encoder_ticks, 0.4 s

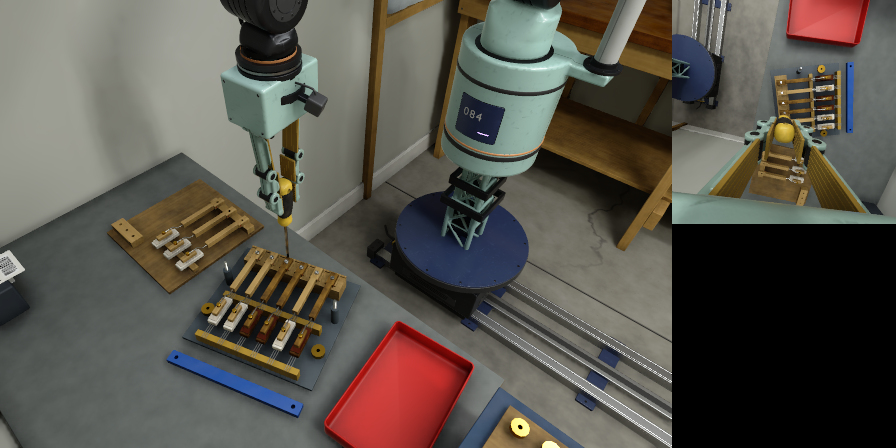R joints 3 39 100 0 40 -98, 816 -44 241, 0 0 -100, 100 9 0, 31. Torso joints 148. Base. Camera 1207 422 785, -53 -46 -72, -66 75 1
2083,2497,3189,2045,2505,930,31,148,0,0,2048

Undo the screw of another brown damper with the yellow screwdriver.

2080,2494,3189,2045,2508,1335,22,148,0,0,2048
